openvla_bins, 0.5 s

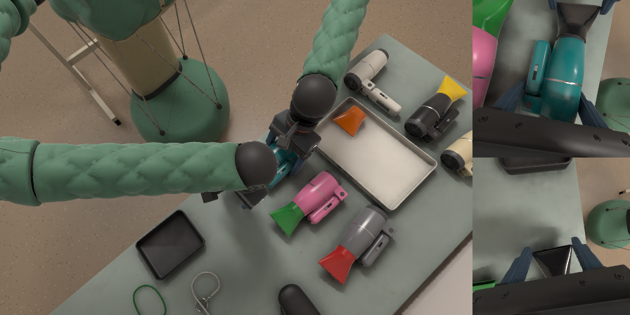R -3 83 766, -16 33 93, -67 -73 14, 69. L 114 3 803, -21 61 76, -66 -66 35, 82. Camera 1574, -11 -37 -92

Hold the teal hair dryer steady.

127 128 129 128 128 128 186 128 128 128 128 128 128 167
